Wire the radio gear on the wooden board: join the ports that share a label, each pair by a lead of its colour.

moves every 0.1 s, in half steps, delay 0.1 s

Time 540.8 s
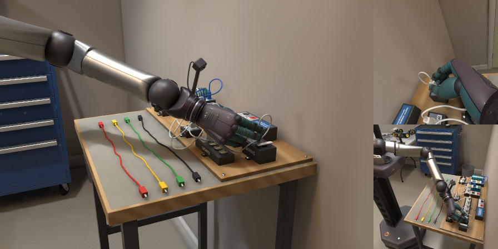C520 R541570445584548526533494406003t518538624i524557626m507555625r490543556l478542551e413527499

hold
hold
hold
Rt503541476i494475488m498479487
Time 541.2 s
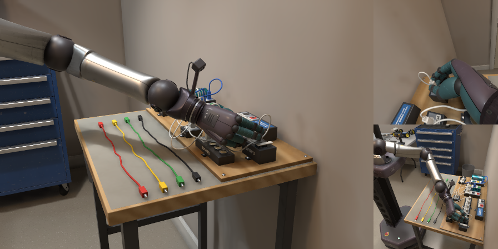C520 R541570445583548528535494406003t518538624i524557626m507555625r490543556l478542551e413530498

hold
Rt503542475e502498500
hold
R498508504e504492502
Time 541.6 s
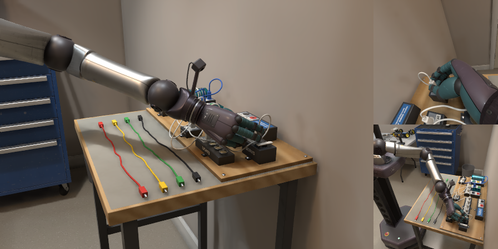C520 R541570445583549528535494406003t519538624i525557626m506555625r490543556l478542551e413530498

R498510504500498502500e502498500
R498512506500494502500e500510496
Re496516496
R498514506500498502500
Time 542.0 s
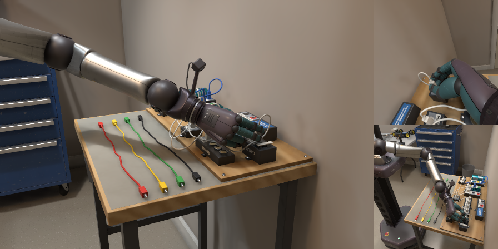C520 R541571445582549529536494407003t518538624i525557626m506555625r490543556l478542551e413530498

R498514508
R498512508502502502500
hold
hold
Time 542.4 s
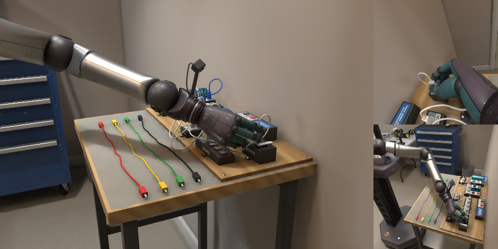C520 R541571446583548528535494407003t518538624i525557626m506555625r490543556l478542551e413529498

hold
R498508504500500500500
R498504502t503541476
R498502502t501530484i495483492m499486491r500499502l500499501
R498500502t498507496i498498497m500501497r500498505l500499503
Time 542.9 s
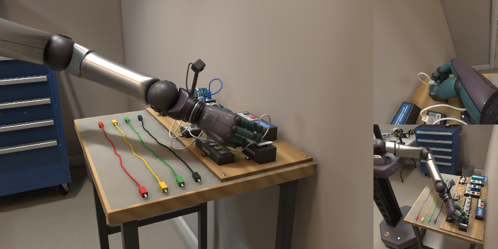C520 R541571445583548527534494406003t518538624i525557626m505555625r490543556l478542551e412529498

Rt497490500i500509499m501511500r500496507l501497506
R496500498t498487501i500510500m502512501r500498507l501498507
R492492494t498486501i500510500m502511501
R486482493t499493501i499504500m502508501r500500502e488502505
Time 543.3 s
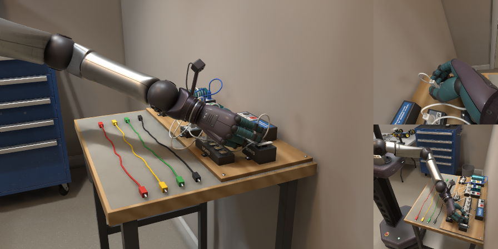C520 R541571446583548528535494406018t516531624i524565625m505564625r490540563l479539557e412529499

R479466489500498502500t500499500i499500500m501502500r500500502e485494509
R473458488498494504500m500498500e487486511
R477456487495486512500i500499500e502474508
R485464491491476521500e516470503
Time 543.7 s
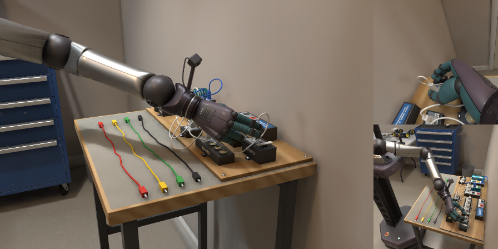C520 R538567445582549528536494407029t515525624i523568625m507570625r490540566l479539559e410528500

R491470491490470529500e528470496
R493476490486468531500e535472490
R496478492484468531500
R496480494482466529500
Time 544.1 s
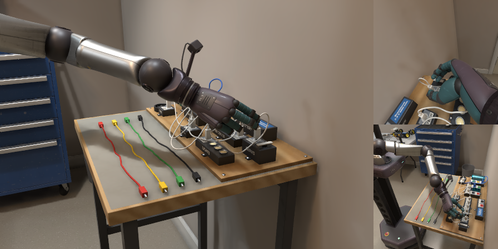C520 R536562444570561536549495413027t515526624i524568625m507568625r490540566l479539559e413523500

R498480494482466529500
R496482494480466527500
R496482496480466527500
R496482498478466525500e533486480
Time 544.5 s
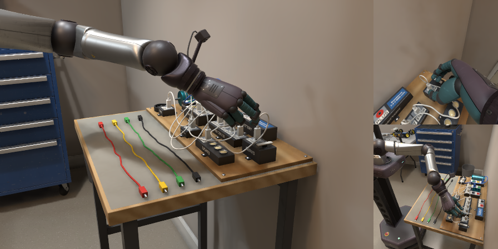C520 R534560444552575541565496425027t515526624i524568625m507568625r490540566l479539559e419519497

R496482498477466523500e531490480
R496484498475466524500e529492480
R496484498475466522500e525492482
R496482500473466520500e521492485
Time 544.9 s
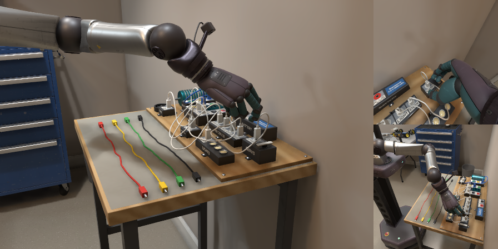C520 R533557444533587538579497439027t515526624i524568625m507568625r490540566l479539559e424517494

R494484502473466518500e521492485
R494484504471466518500e517496487
R494484504471466516500e513500489
R492484506469466516500e509502491
